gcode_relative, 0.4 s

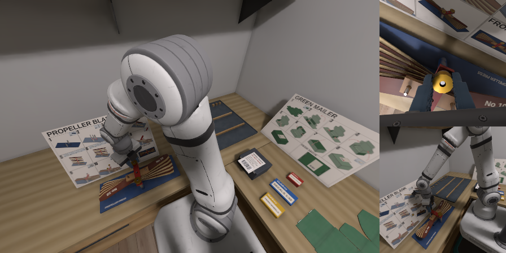R 382 241 104, 1 1 -100, 55 -84 0, 26. Base. Camera -3 118 660, 64 -28 -71, -40 -92 0

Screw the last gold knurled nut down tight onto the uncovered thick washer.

G91 G1 X-0.7 Y-0.7 Z-0.2 A-0.1 B0.5 C-49.0 S0.0
